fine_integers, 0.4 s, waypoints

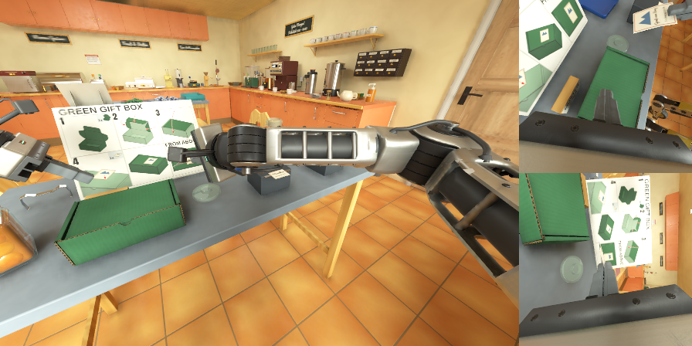R 555 49 998, 77 51 -38, 31 21 93, 0. L 554 295 972, 32 -59 -74, -88 -47 0, 0. Base. Head -12 29. Camera 129 -19 1178, 85 -19 -49, -21 -98 0
55458,4893,99786,10613,19758,13257,7,55436,29504,97247,22616,-13527,8705,0,0,0,0,-2142,5095

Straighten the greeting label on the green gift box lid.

50733,20011,96601,12650,17678,11915,45,55439,29491,97279,22611,-13526,8712,2,4,8,1,-2140,5094
